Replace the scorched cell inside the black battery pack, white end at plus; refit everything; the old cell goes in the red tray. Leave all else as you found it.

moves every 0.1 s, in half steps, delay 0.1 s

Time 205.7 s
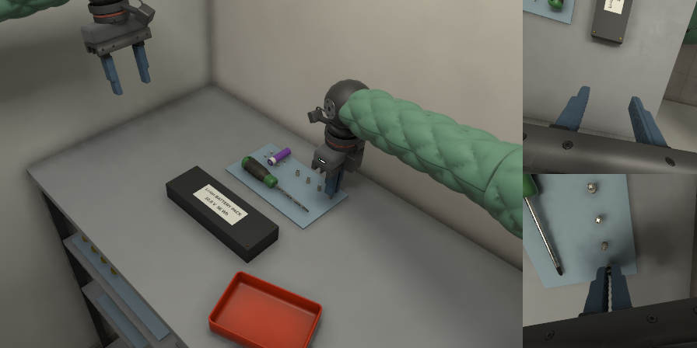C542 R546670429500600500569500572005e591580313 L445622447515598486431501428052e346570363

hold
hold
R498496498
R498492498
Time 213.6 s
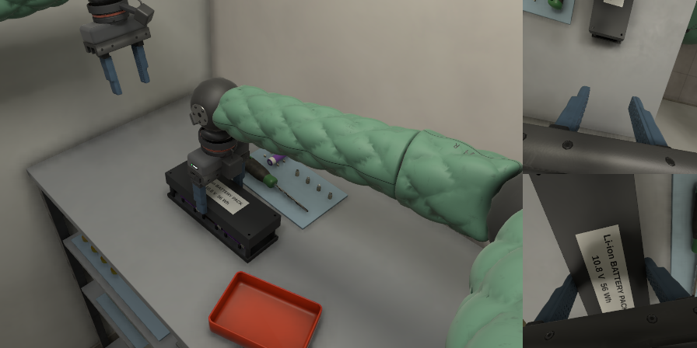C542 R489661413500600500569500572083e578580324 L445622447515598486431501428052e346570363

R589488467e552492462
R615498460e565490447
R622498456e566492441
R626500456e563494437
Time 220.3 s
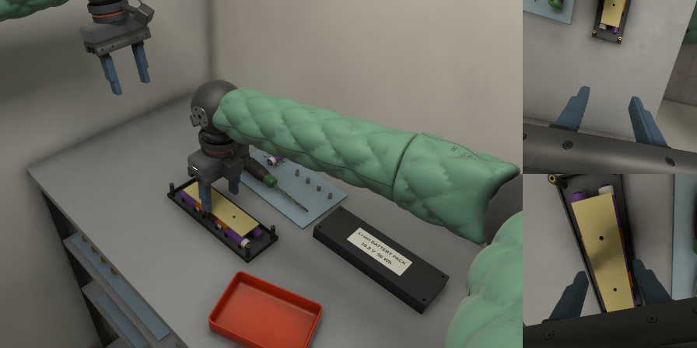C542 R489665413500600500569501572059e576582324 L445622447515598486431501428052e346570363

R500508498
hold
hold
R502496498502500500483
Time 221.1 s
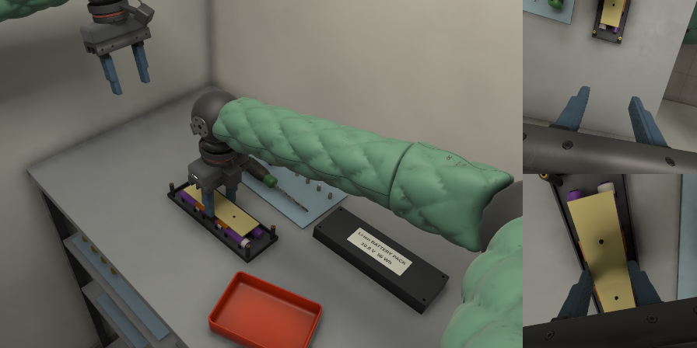C542 R489668413500600500569500572045e576584324 L445622447515598486431501428052e346570363

hold
R498498498500500500495
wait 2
R500492498e484498513
R500488498
R499478496
R494472491
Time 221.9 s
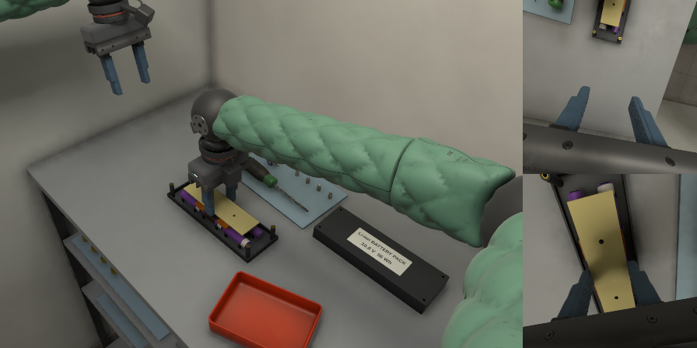C542 R489667413500600500569500572045e576583324 L445622447515598486431501428052e346570363

R481470477
R465478456
R444490429
R428500410e485518505
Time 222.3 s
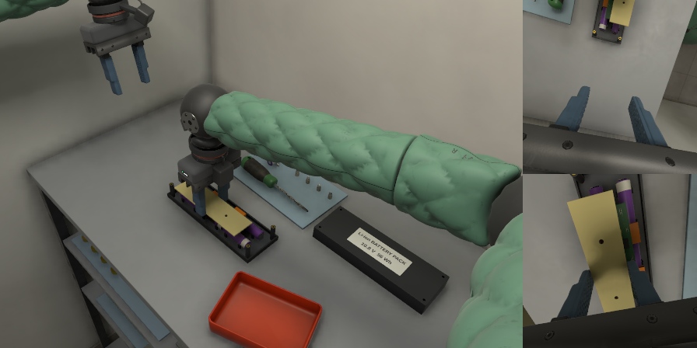C542 R484662407500600501569500572045e577582324 L445622447515598486431501428052e346570363

R420506401e479520508
R420512399
R428526410
R441542424498500500500
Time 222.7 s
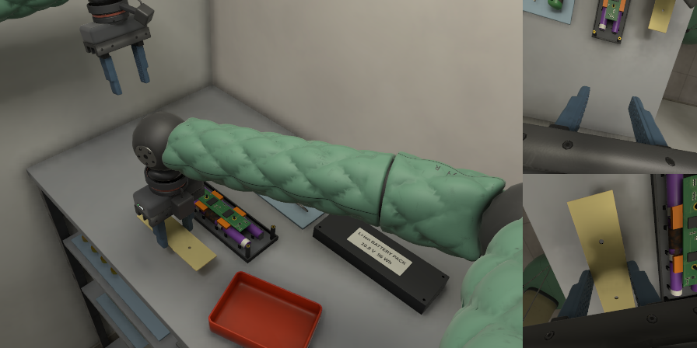C542 R468664387500600501569500572045e576585324 L445622447515598486431501428052e346570363

R465548454
R483548475
R494532489
R499516494
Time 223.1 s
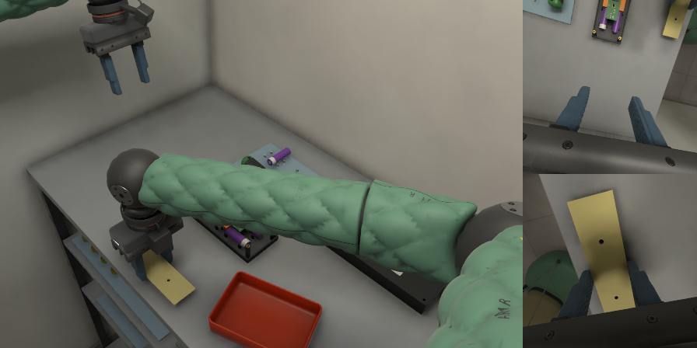C542 R461674379500600500569500572045e572592323 L445622447515598486431501428052e346570363

R500504500
hold
R502498498
hold
hold
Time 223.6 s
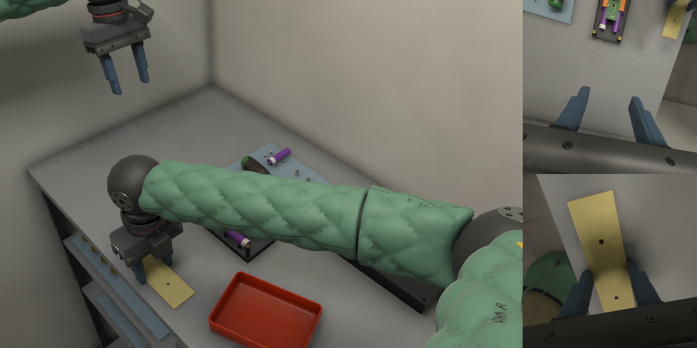C542 R461676379500600500569500572045e572594322 L445622447515598486431501428052e346570363

hold
R500498498500500500510
R500498498500500500509
hold
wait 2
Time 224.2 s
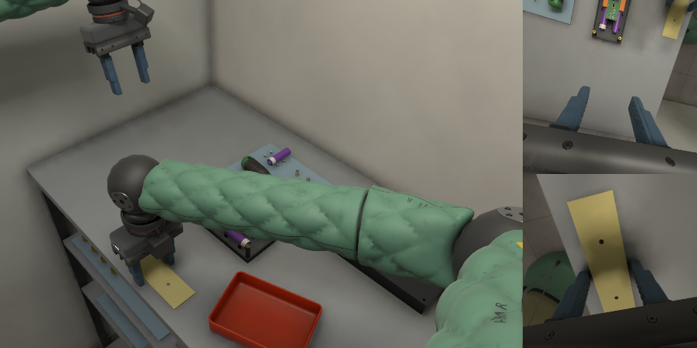C542 R461676379500600500569500572055e572594323 L445622447515598486431501428052e346570363

hold
R500494498
R500490498e491494508
R502480498
R502468498
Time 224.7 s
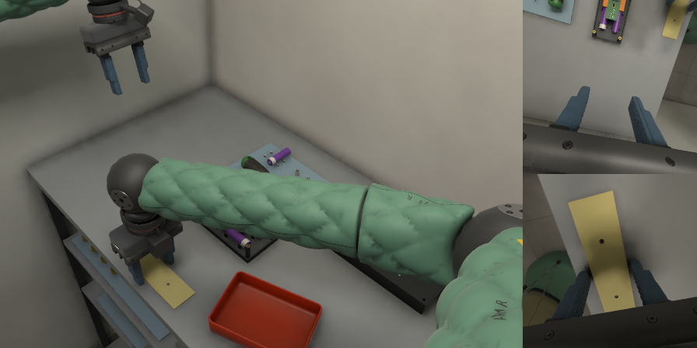C542 R461675379500600500569500572054e572593323 L445622447515598486431501428052e346570363

R507458505
R518448519
R535446542500500500489
R553452563
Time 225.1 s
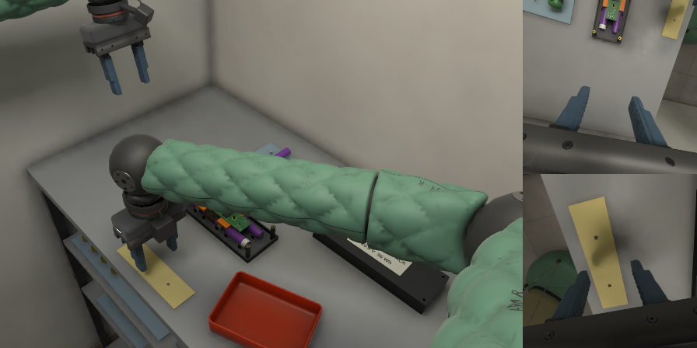C542 R464666382500600500569500572054e574589323 L445622447515598486431501428052e346570363

R568464579e507470507
R578472591
R577480593
R571486584
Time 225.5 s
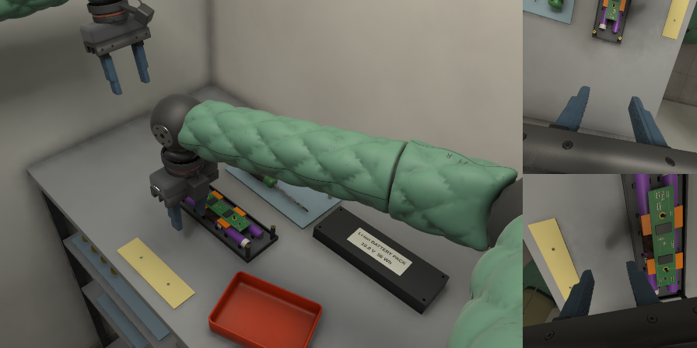C542 R477660399499600500569500572043e577582324 L445622447515598486431501428052e346570363

R561488572
R540494547
R521496525e484496513
Re484498513
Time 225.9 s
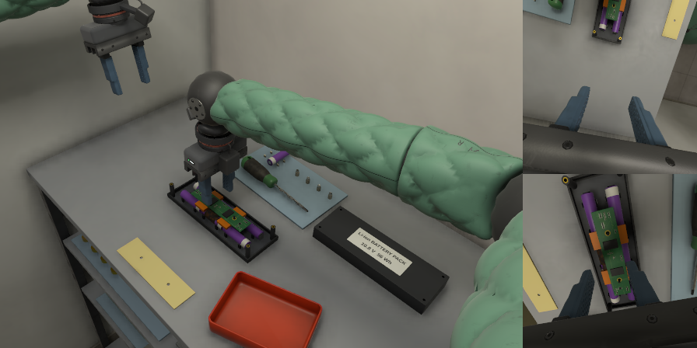C542 R488659412499600500569501572043e578580324 L445622447515598486431501428052e346570363

hold
hold
hold
R500504498
R500512498
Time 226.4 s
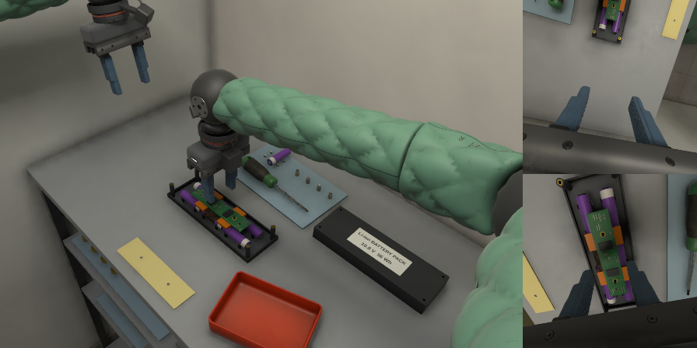C542 R489658413500600500569500572043e578579324 L445622447515598486431501428052e346570363

R498524498
R498534498500498498500
R497538496
R499532496
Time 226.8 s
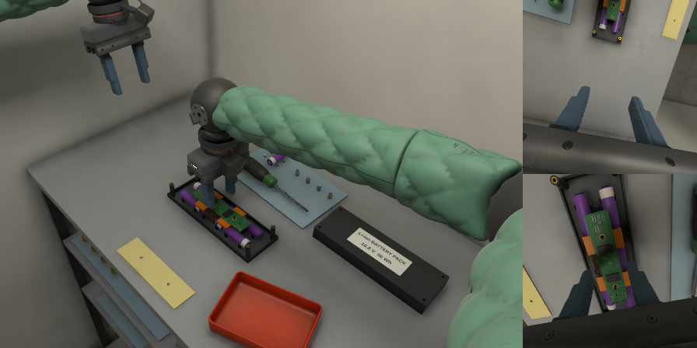C542 R489663413500600500569500572043e576581325 L445622447515598486431501428052e346570363

R500522498
R502512498
hold
hold
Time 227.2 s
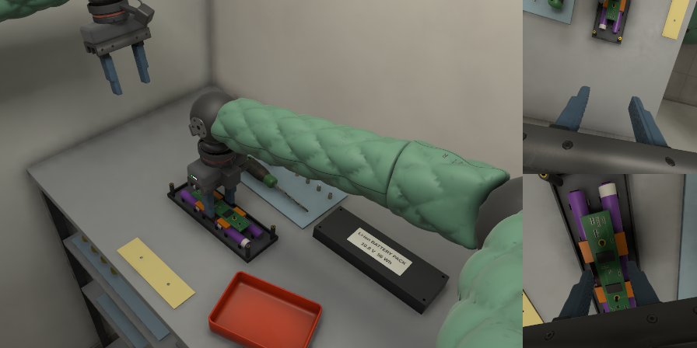C542 R488669413500600500569500573043e575584324 L445622447515598486431501428052e346570363

R500496498500500500483
hold
hold
hold
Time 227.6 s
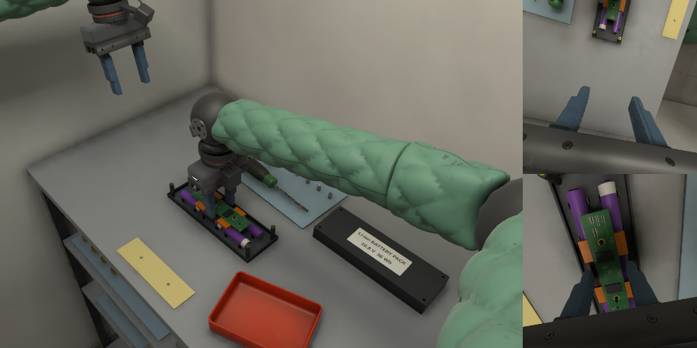C542 R489669413500600500569500573031e575584324 L445622447515598486431501428052e346570363

hold
R500498498500500500495
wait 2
R500492498
R500488498
R500478498
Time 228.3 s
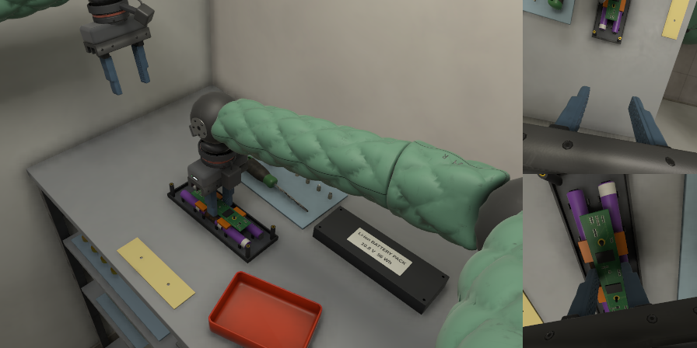C542 R489669413500600500569500573030e575584324 L445622447515598486431501428052e346570363

R497470494
R487468484
R472474471e489496508
R447488447e483506509
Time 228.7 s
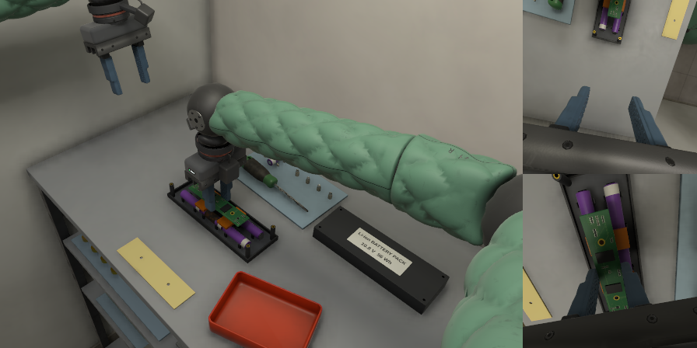C542 R487664411500600500569500573030e576582324 L445622447515598486431501428052e346570363

R429504428e479518508
R424528423e471534508
R434542433e469538506
R455550454
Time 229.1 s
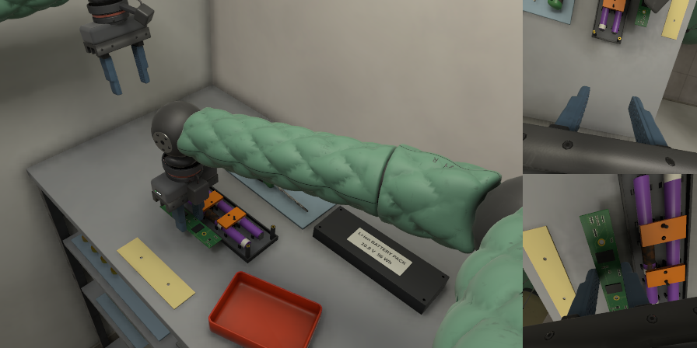C542 R472668396501600500569500573030e573586325 L445622447515598487431501428052e346570363

R477548474
R492532491
R499518496
R502502498
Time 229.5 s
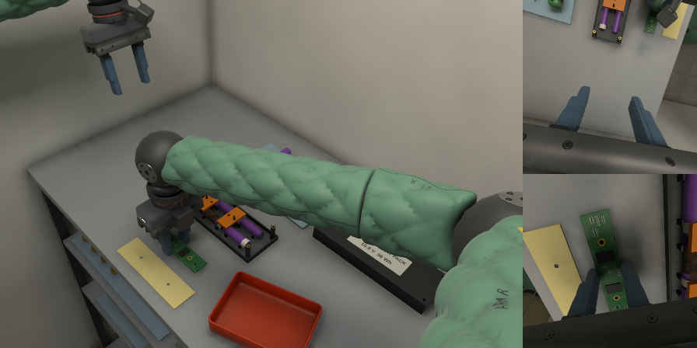C542 R469676393500600500569500573030e571590324 L445622447515598486431501428052e346570363

hold
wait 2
R500498498500500500510
R500498498500500500509
hold
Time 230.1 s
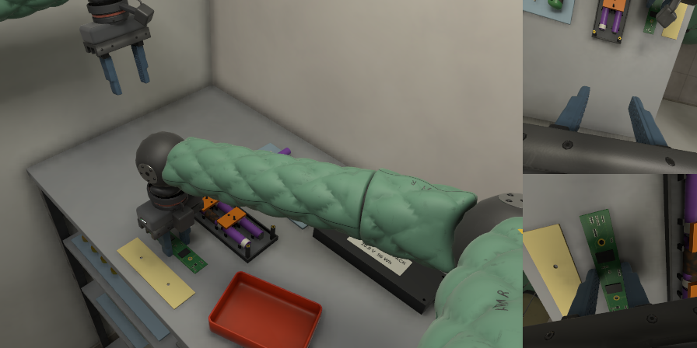C542 R469676393500600500569500573030e571590324 L445622447515598486431501428052e346570363

hold
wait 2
R502496498
R502492498
R502480500
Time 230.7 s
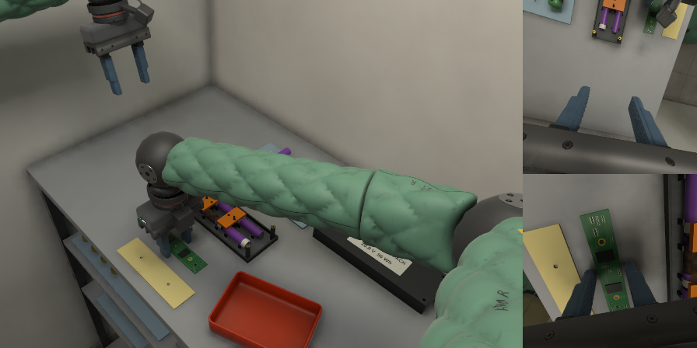C542 R469676393500600500569500573039e571590324 L445622447515598486431501428052e346570363

R500468500
R509458502
R520452508
R545448520500500500528e516472501
